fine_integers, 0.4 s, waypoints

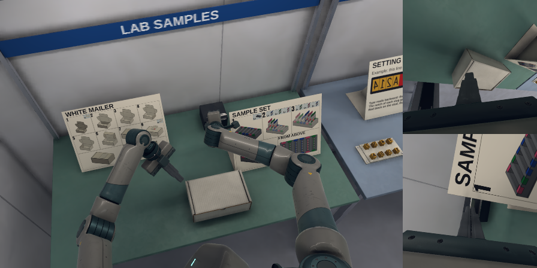R 870 -237 173, 77 -28 -58, -61 -3 -79, 0. L 620 -8 156, -27 -45 -85, 59 -78 22, 0. Base. Camera 13 33 1292, 57 -13 -81, -24 -97 -2
86959,-23676,17346,-16342,18386,-11269,24,62041,-805,15634,25949,7910,-5722,0,0,0,0

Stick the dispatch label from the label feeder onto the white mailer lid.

81312,-21551,20260,-18539,12651,-8512,0,60038,-7938,15704,24608,11438,-8879,0,17,-1,5
